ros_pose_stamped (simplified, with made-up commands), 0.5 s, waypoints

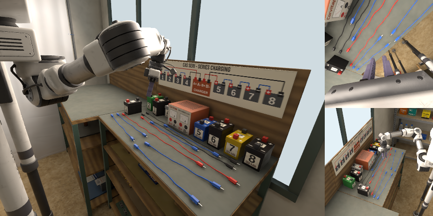R 628 -35 229, -19 13 -97, -57 -82 0, 21. Base. Camera 236 -636 410, 59 74 -33, 79 -61 4
pose: {position: {x: 0.6282, y: -0.0348, z: 0.2293}, orientation: {x: -0.947, y: 0.299, z: 0.113, w: 0.035}}
gripper: {position: 0.0207}
base: {forward: 0.0000, left: 0.0000, turn_left: 0.000}

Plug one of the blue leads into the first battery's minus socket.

pose: {position: {x: 0.6842, y: -0.0086, z: 0.1366}, orientation: {x: -0.816, y: 0.515, z: 0.222, w: 0.143}}
base: {forward: -0.0002, left: 0.0001, turn_left: 0.000}
